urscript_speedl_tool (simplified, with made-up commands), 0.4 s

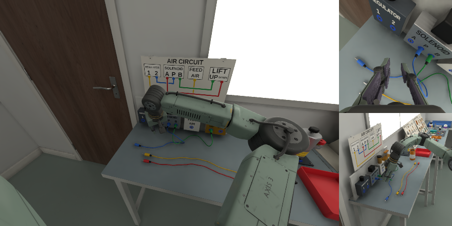R -64 413 481, -5 91 42, 92 -12 37, 26. Base. Camera 518, 0 55 83, 100 0 0

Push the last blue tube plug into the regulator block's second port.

speedl(in_tool([-0.042, -0.135, -0.014, 0.02, 0.31, -1.11]), a=5)
rq_move(199)
set_base([0.000, 0.000, 0.000])
